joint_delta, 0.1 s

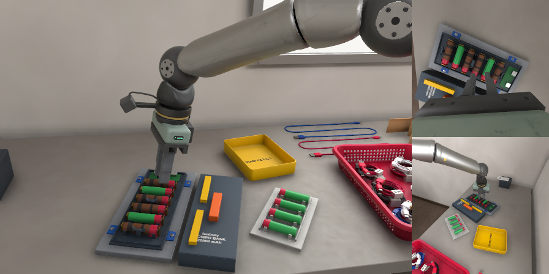R joints 42 52 0 64 9 59 -57, 570 -438 901, 17 3 -98, 18 -98 0, 21. Torso joints 488. Camera 604 216 1301, -17 -89 -43, -98 17 3

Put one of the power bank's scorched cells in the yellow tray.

R499515483474520487572500
